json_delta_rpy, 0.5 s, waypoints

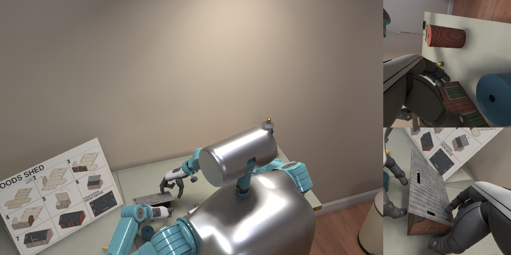R 474 -21 965, -14 19 -97, 76 65 2, 36, tips 15 12 125, 15 83 125, 6 43 74. L 424 76 934, 56 -21 -80, 35 94 0, 69, tips 15 -5 125, 21 -89 126, 4 -89 125. Base. Camera -534 577 2300, 64 -44 -64, -55 -83 2

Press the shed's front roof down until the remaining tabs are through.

{"right": {"position": {"x": -1.2, "y": -0.1, "z": -3.9}, "rotation": {"roll": -0.5, "pitch": 0.5, "yaw": 0.5}, "grip": 0.36, "thumb": {"thumb_x": 0.1, "thumb_y": 0.4, "thumb_z": -0.5}, "index": {"index_x": 0.0, "index_y": -4.0, "index_z": 1.0}, "middle": {"middle_x": 0.0, "middle_y": 0.0, "middle_z": -0.7}}, "left": {"position": {"x": -12.9, "y": 12.2, "z": 79.7}, "rotation": {"roll": 2.3, "pitch": 6.5, "yaw": 3.1}, "thumb": {"thumb_x": -0.3, "thumb_y": 0.3, "thumb_z": 0.0}, "index": {"index_x": 0.1, "index_y": 0.3, "index_z": -0.3}, "middle": {"middle_x": 0.5, "middle_y": 0.0, "middle_z": 0.1}}, "base": {"forward": -0.1, "left": -0.2, "turn_left": 0.0}}
